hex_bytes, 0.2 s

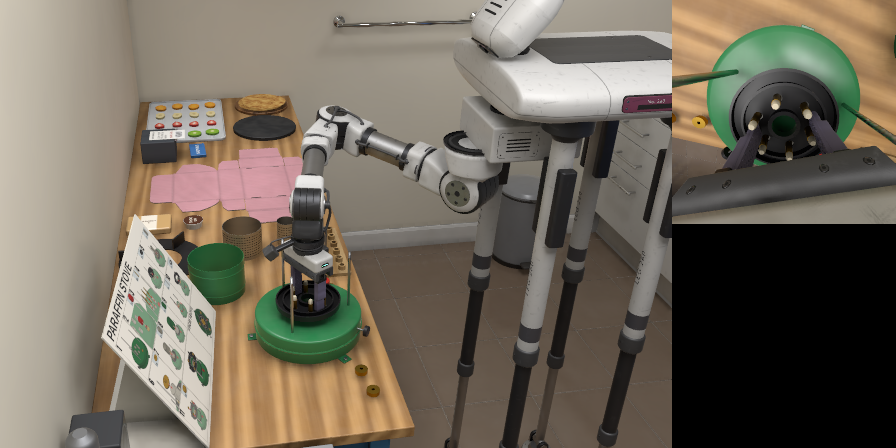R -48 894 1299, 0 100 0, -65 0 76, 66. Base. Camera 1768, 1 48 88, 100 -1 0

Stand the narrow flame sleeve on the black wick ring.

7FF8017E8800800800666800800800
